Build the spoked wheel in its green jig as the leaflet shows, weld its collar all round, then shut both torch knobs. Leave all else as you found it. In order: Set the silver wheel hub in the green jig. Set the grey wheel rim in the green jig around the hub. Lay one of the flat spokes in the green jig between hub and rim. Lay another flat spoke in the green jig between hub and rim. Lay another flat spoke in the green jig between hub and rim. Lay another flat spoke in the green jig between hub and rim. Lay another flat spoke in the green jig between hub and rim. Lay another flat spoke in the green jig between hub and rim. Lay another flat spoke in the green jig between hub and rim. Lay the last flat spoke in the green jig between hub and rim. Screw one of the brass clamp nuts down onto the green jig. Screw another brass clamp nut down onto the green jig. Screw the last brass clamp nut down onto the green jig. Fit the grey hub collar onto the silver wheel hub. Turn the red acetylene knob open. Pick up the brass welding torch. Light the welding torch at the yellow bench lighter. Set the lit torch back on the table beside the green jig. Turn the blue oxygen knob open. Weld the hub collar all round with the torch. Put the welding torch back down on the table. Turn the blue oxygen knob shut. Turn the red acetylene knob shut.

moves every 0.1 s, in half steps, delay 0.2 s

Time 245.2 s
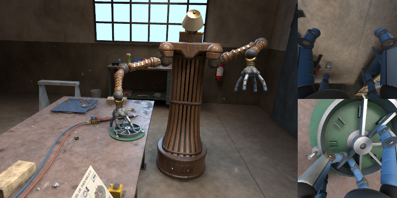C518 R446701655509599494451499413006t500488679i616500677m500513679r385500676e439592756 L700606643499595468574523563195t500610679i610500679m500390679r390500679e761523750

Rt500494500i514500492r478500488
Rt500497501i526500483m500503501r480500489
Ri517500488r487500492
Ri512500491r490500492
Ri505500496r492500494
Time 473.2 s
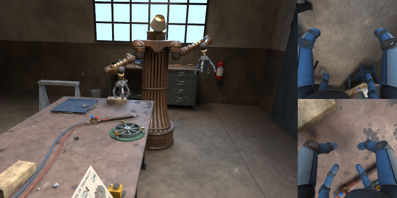C518 R429670782500600500532500405088t500446679i554500679m500554679r446500679e379619871 L657606817507595468555523580195t500610679i610500679m500390679r390500679e689524937

hold
hold
hold
hold
hold
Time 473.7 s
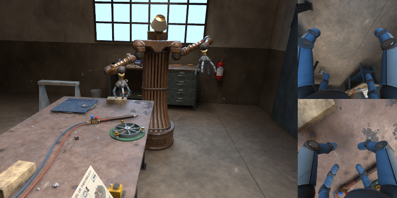C518 R430670782500600500532500405088t500446679i554500679m500554679r446500679e379619871 L658606817507595468555523580195t500610679i610500679m500390679r390500679e689524937

hold
hold
R479500503500506500500e488480505
R453502502500514500500e476466516
R422504501500524500500e475478529
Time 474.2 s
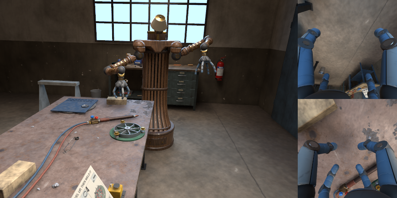C518 R430670782500600500531500405088t500446679i554500679m500554679r446500679e379619871 L658606817507595468555523580195t500610679i610500679m500390679r390500679e689524937

R398508502498532499500e477492539
R381510503498536499500
R374508502500538500500
R375508500500538500500e488500529
R375510500499538502500e488492524
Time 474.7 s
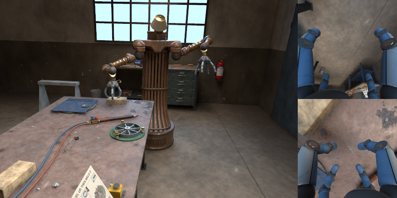C518 R404673783501600500504500400088t500446679i554500679m500554679r446500679e373614880 L658606817507595468555523580195t500610679i610500679m500390679r390500679e689524937

R375510500500538503500e490490518
R375508500500538503500e494492510
R375508500497540503500e495492506
R375508500497540503500e497490497
R375508500500538503500e500486487
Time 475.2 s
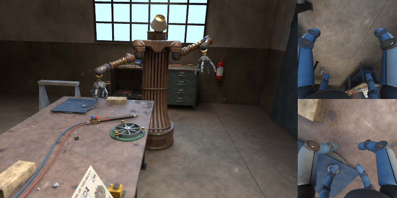C518 R369676783501600501468501405088t500446679i554500679m500554679r446500679e370613886 L658606817507595468555523580195t500610679i610500679m500390679r390500679e689524937

R378508500500538503500e503482479
R385510501497536503500e504484474
R401512501497530503500e506484471
R439522500499518504500e512504474
R477532499499508504500
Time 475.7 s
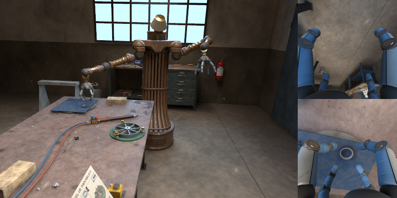C518 R336679784502600500436501423088t500446679i554500679m500554679r446500679e370609883 L658606817507595468555523580195t500610679i610500679m500390679r390500679e689524937

R498532499
R502518501
R503508503
hold
hold
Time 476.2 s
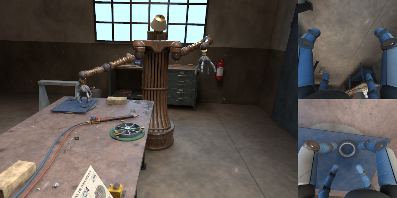C518 R330686784500600500432500427088t500446679i554500679m500554679r446500679e372611879 L658606817507595468555523580195t500610679i610500679m500390679r390500679e689524937

hold
hold
hold
R503496500
hold
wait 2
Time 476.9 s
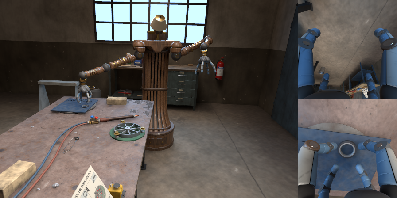C518 R330686783500600500432500427088t500446679i554500679m500554679r446500679e372611879 L658606817507595468555523580195t500610679i610500679m500390679r390500679e689524937

R500516503
R499534504
R502542504
R500538503
R502530501
R502520501
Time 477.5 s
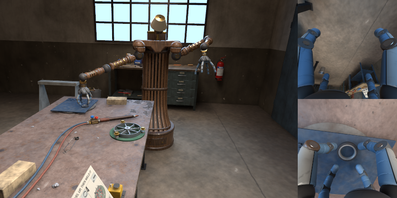C518 R330693784500600500432500427088t500446679i554500679m500554679r446500679e373614878 L658606817507595468555523580195t500610679i610500679m500390679r390500679e689524937

R502516501
R503514503
R503510503
Rt500503500i498499500m500497500r502500500
Rt500508500i492499500m500492500r508500500
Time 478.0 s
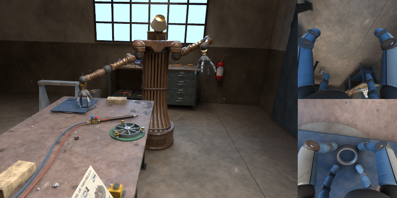C518 R330699784500600500432500427088t500446679i554500678m500554679r446500679e375617877 L658606817507595468555523580195t500610679i610500679m500390679r390500679e689524937

Rt500512500i489499500m500488500r511500500
Rt500512500i489500500m500488500r511500500
Rt500501500i489500500m500488500r511500500
Rt500503498i497500498m500496498r504500498
Rt500508497i490500496m500489496r510500496
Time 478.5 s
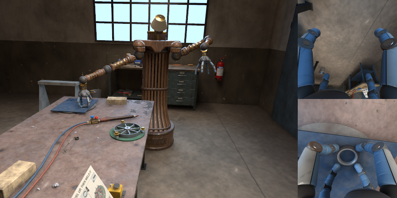C518 R330698784500600500432500427074t500453680i547500679m500547679r453500679e375617877 L658606817507595468555523580195t500610679i610500679m500390679r390500679e689524937

Rt500514495i484501493m500484493r517501493
Ri483501494m500483494r518500494
Rr517500494
Ri484500495
hold
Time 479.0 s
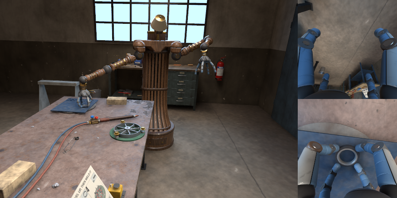C518 R330699783500600500432500427072t500454678i545500678m500545678r454500678e375617877 L658606817507595468555523580195t500610679i610500679m500390679r390500679e689524937

hold
R500500503
R500490503
R500476503e492486503
R500462503
R502456504
R503460503
R502476501
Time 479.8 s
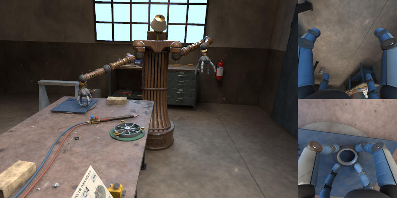C518 R330694784500600500432500427072t500454678i546500678m500545678r454500678e373615878 L658606817507595468555523580195t500610679i610500679m500390679r390500679e689524937

hold
hold
hold
R502476504
R502452504
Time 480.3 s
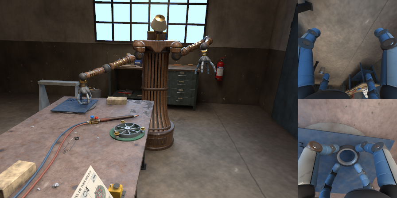C518 R330690783500600500432500427072t500454678i546500678m500545678r454500678e373613879 L658606817507595468555523580195t500610679i610500679m500390679r390500679e689524937

R502426501
R502412501e487460500
R503424503e489462498
R502448501e494472495
R503474500
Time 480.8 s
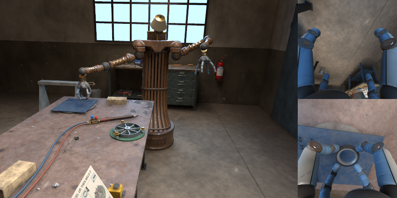C518 R330674784499600500432499427072t500454678i546500678m500545678r454500678e370608881 L658606817507595468555523580195t500610679i610500679m500390679r390500679e689524937

hold
hold
hold
hold
B503506498
B507517495
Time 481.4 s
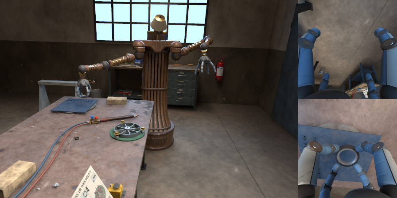C518 R330670783500600500432500427072t500454678i546500678m500545678r454500678e369604880 L658606817507595468555523580195t500610679i610500679m500390679r390500679e689524937

B512529491
R510490501 B517539488
B520547485
B523553483
B524556482
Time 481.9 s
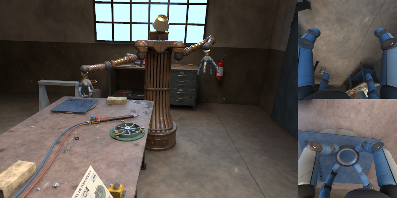C518 R340670785500600500430500429072t500454678i546500678m500545678r454500678e384604881 L668606808506595468558523578195t500610679i610500679m500390679r390500679e707524925

B524557482
B524554483
B522549485
B518542487
B514534489
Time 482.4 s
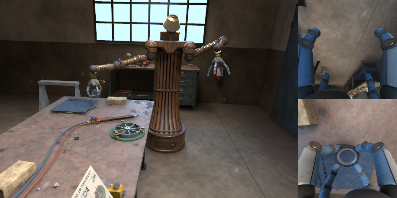C518 R359670787500600500425500433072t500454678i546500678m500545678r454500678e406604879 L688606790504595468563523575195t500610679i610500679m500390679r390500679e730524906

B510523493
B505511497
B502503498
Rm499483494r517499494 B505502496
B510505494
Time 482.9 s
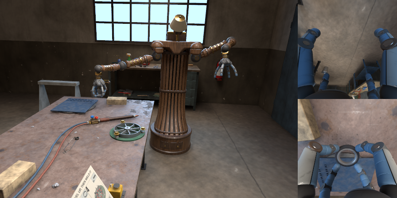C518 R370669786499600500423500436072t500454678i546500678m500545678r454500678e420604878 L700606778502595468565523572195t500610679i610500679m500390679r390500679e746524893

B516508491
B521510488
B526512485
B529514483
B533516480
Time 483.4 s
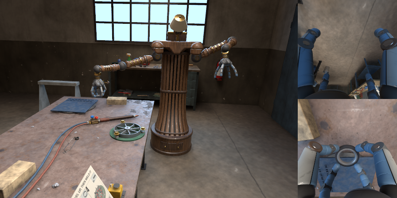C518 R368670786500600500421500438072t500454678i545500678m500545678r454500678e422604876 L698606769502595468567523570195t500610679i610500679m500390679r390500679e747524881

B537517478
B541519475
B545521474
B548522472
B550523471
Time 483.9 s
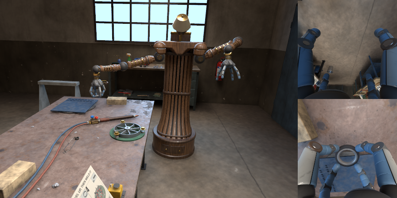C518 R366670784500600500417500445072t500454678i545500678m500545678r454500678e426604869 L693606741499595467573523565195t500610679i610500679m500390679r390500679e751524849

B552524469
B554524468
B555524467
B556525467
B556526467
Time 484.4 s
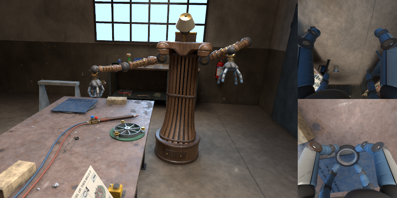C518 R362670781500600500411500455072t500454678i545500678m500545678r454500678e432604859 L682606700495595468580523556195t500610679i610500679m500390679r390500679e752524802

B556526467
B555525468
B554524468
B552524469
B550523470
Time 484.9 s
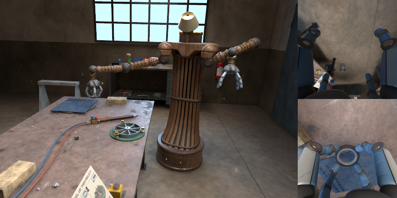C518 R358670779500600500406500466072t500454678i545500678m500545678r454500678e437604847 L664606658491595469586523546195t500610679i610500679m500390679r390500679e747524750

B548522472
B546521473
Ri484499494m500483494 B542520475
B539518477
B535516479
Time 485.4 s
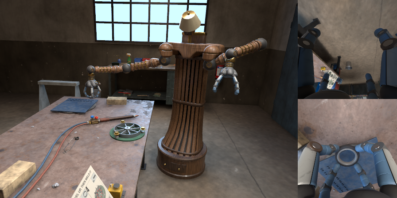C518 R353670777500600500403500477072t500454678i545500678m500545678r454500678e440604836 L644606622488595470591523536195t500610679i610500679m500390679r390500679e737524704

B530514482
B526512485
B522510487
B517508489
B512506493
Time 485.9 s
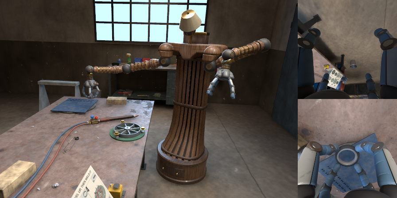C518 R350670776500600500401500485072t500454678i545499678m500545678r454500678e441604829 L629606600486595471593523529195t500610679i610500679m500390679r390500679e727524675

B507504496
hold
hold
hold
hold
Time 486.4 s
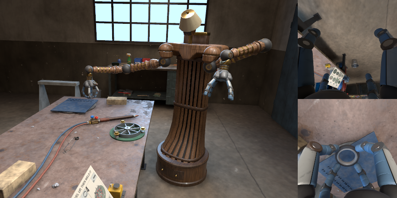C518 R349670776500600500401500487072t500454678i545499678m500545678r454500678e441604827 L623606593485595471594523526195t500610679i610500679m500390679r390500679e724524665

hold
hold
hold
hold
R519496484
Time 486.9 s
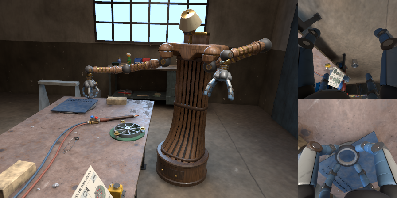C518 R349670776500600500401500487072t500454678i545499678m500545678r454500678e441604826 L623606593485595471594523526195t500610679i610500679m500390679r390500679e724524665

R534500464500502500500
R551502444
R566504430500504500500e507524498
R571506424e507522495
R571504424498504499500
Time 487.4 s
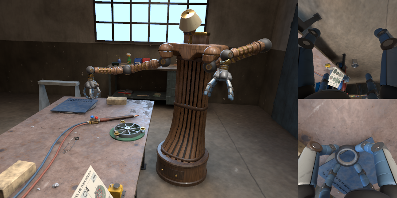C518 R355671769500600500401500488072t500454678i545499678m500545678r454500678e442608827 L623606593485595471594523526195t500610679i610500679m500390679r390500679e724524665

R572504422498504499500
R572504422498504499500e501524474
R571506421500504497500e499518470
R571506421e499520465
R572506422500504500500e500522463
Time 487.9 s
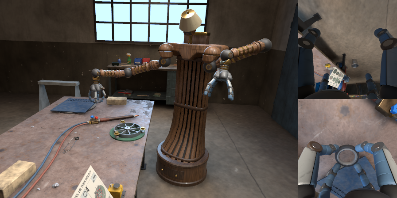C518 R374673747499600500400499492072t500454678i545499678m500545678r454500678e444615824 L623606593485595471594523526195t500610679i610500679m500390679r390500679e724524665

R572504422e500520460
R571504424498504499500e498518456
R570506423e498518453
R570506423498504499500e499518449
R572504422e500516445
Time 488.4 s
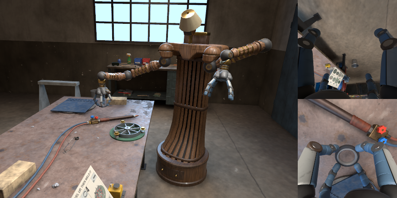C518 R393675725499600500400499496072t500454678i545499678m500545678r454500678e444621815 L623606593485595471594523526195t500610679i610500679m500390679r390500679e724524665

R571504424500504500500e500514442
R571506424e499508441
R570506423498504499500e490486444
R570506423498504499500e489480443
R570506425e498496435
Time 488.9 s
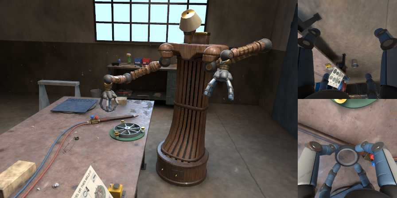C518 R412678703499600501400499500072t500454678i545499678m500545678r454500678e444625801 L623606593485595471594523526195t500610679i610500679m500390679r390500679e724524665

R571506424498502499500e506506429
R571504424498504499500e510506427
R570504425500504500500e512506425
R568506424499504502500e514506425
R570506423497504500500e519504424
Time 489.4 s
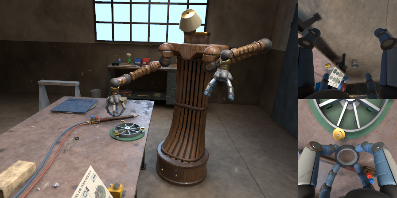C518 R431680681500600501400500503072t500454678i545499678m500545678r454500678e443623783 L623606593485595471594523526195t500610679i610500679m500390679r390500679e724524665

R571506424498504499500e521502423
R570506425498504499500e524500420
R567506429e526500424
R561506436499502502500e526498430
R541514456499502502500e522504453
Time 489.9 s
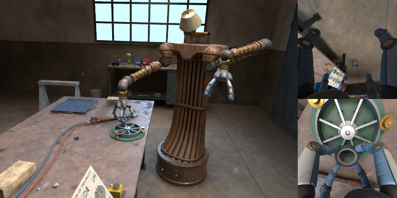C518 R450683658500600501400500508072t500454678i545499678m500545678r454500678e448624762 L624606593485595471594523526195t500610679i610500679m500390679r390500679e724524665

R518522479497502500500e515508476
R505522497
R500516503
R500506503
hold
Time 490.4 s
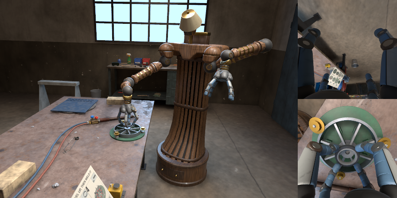C518 R460688647500600501400500510072t500454678i545499678m500545678r454500678e453625751 L624606593485595471594523526195t500610679i610500679m500390679r390500679e724524665

hold
hold
hold
hold
R497498503
R496498505
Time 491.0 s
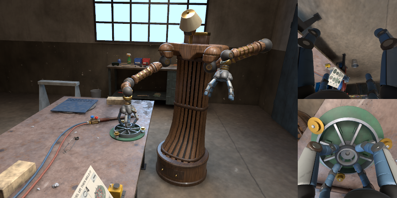C518 R460689647500600500400500509072t500454678i545499678m500545678r454500678e453626752 L624606593485595471594523526195t500610679i610500679m500390679r390500679e724524665

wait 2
R500498503
hold
R500502503
R497510503
R497516503
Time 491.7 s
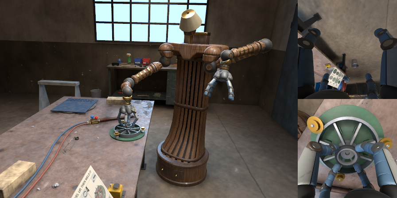C518 R459689648500600500400500509072t500454678i545499678m500545678r454500678e453626752 L624606593485595471594523526195t500610679i610500679m500390679r390500679e724524665

R499514504
R499510504
R500508503
R500508503
R500508503
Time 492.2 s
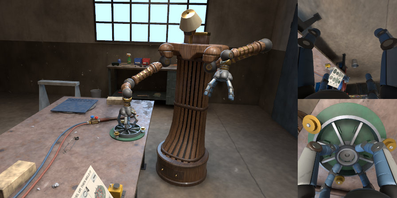C518 R459693648500600500400500509072t500454678i545499678m500545678r454500678e454628752 L624606593485595471594523526195t500610679i610500679m500390679r390500679e724524665

R499508502
R499508502
R500506503
hold
hold
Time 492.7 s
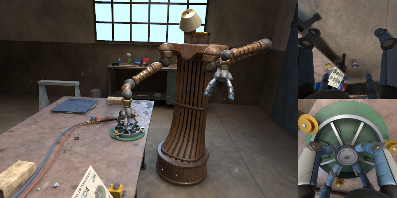C518 R459696648500600500400500509072t500454678i545499678m500545678r454500678e455629752 L624606593485595471594523526195t500610679i610500679m500390679r390500679e724524665

R500502503t500506498i492500497m499491497r509499497
Rt500499500i499500500m500499500r500500501
Ri501500500m500501500r499500500
Rt500499500i501500500m500501500r498500500
Rt500498500i502500500m500502500
Rt500497500i502500500m500502500r498500500
Rt500495500i506500500m500506500r495500500
hold
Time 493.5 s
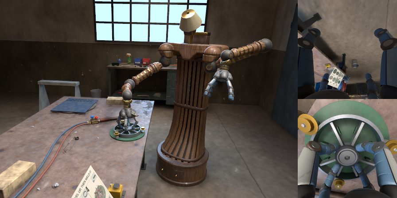C518 R459697648500600500400500509077t500452679i548499678m500548679r452500678e455630752 L624606593485595471594523526195t500610679i610500679m500390679r390500679e724524665

hold
hold
hold
hold
R500482503
R500464503e491480492
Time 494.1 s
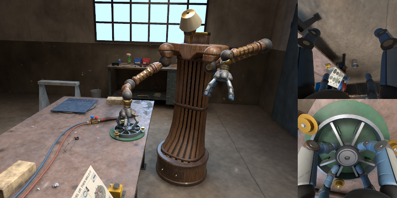C518 R459697648500600500400500509087t500447679i554499678m500554679r447500678e455630752 L624606593485595471594523526195t500610679i610500679m500390679r390500679e724524665

R499446502e487472491
R499438502e488472490
R500446503e492476491
R500462503
R500480503
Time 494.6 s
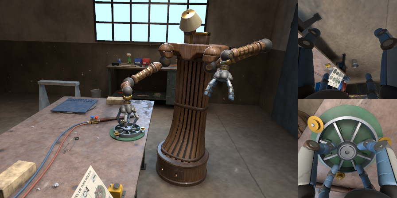C518 R459685648500600500400500509087t500447679i554499678m500554679r447500678e452624752 L624606593485595471594523526195t500610679i610500679m500390679r390500679e724524665

hold
hold
hold
Rt500499500i501501501r499500501
Rt500491503i514501504m500508503r485500503
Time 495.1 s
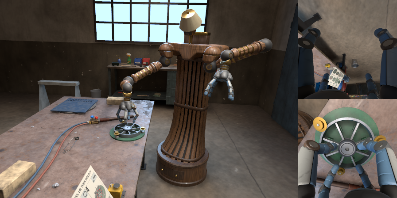C518 R459681648500600500400500509087t500447679i554499678m500554679r447500678e451623752 L624606593485595471594523526195t500610679i610500679m500390679r390500679e724524665

Rt500477505i543500503m500526505r457500503
Rt500456502i565500494m500543502r435500494
Rt500456498i572500478m500546497r427500479
Rt500471496i552500476m500533495r449500477
Rt500485496i525500485
Rt500492498i512500491
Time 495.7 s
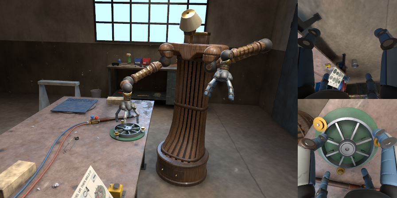C518 R459681648500600500400500509169t500405682i617500676m500593683r383500676e451623752 L624606593485595471594523526195t500610679i610500679m500390679r390500679e724524665

Rt500495499r497500497
Rt500500499r496500497
R496500505t500507500m500497500r492500493
R481500513500498500500t500513500m500492500
R466500521500494500500t500513500m500488500
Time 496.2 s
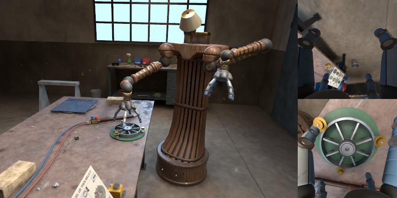C518 R459681648500600500400500509195t500389679i646500658m500610679r362500665e451623752 L624606593485595471594523526195t500610679i610500679m500390679r390500679e724524665

R454500529500494500500t500510500m500489500
R446502532500494500500t500506500m500489500e485492527
R443502532500492500500t500504500m500489500e484490528
R444502534500492500500t500505500m500489500e486492525
R444502534500494500500t500506500m500489500e488494526
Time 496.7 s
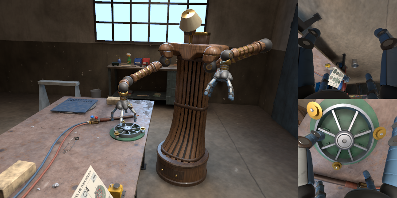C518 R449682653500600500400500505170t500406679i646500658m500595679r357500661e449622757 L624606593485595471594523526195t500610679i610500679m500390679r390500679e724524665

R446502532500494500500t500508500m500489500e489494525
R446502532500492500500t500508500m500489500e490494521
R444500531500492500500t500508500m500489500e490492521
R443500532500492500500t500507500m500488500e490490521
R444502534500492500500t500508500m500488500e491492519
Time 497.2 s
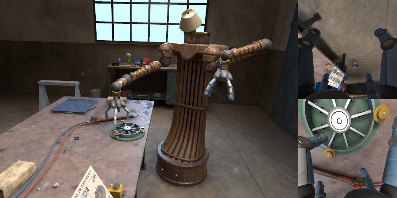C518 R434683662500600500400500497143t500416679i646500658m500578679r357500661e445620766 L624606593485595471594523526195t500610679i610500679m500390679r390500679e724524665

R444502534500494500500t500508500m500488500e491490519
R446502532499494502500t500508500m500488500
R446500532499492502500t500509500m500488500
R446502532500492500500t500512500m500488500
R444502531500494500500t500512500m500487498
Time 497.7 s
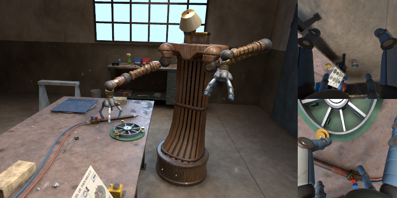C518 R419683671500600500401500490113t500428679i646500658m500561679r357500661e443618773 L623606593485595471594523526195t500610679i610500679m500390679r390500679e724524665

R446502532500494500500t500512500m500487493e492486509
R446502532502492501500t500512500m500488489
R444500534500492503500t500512500m500489487
R446500532499492502500t500512495m500489490
R446502532499494502500t500512490m500496495
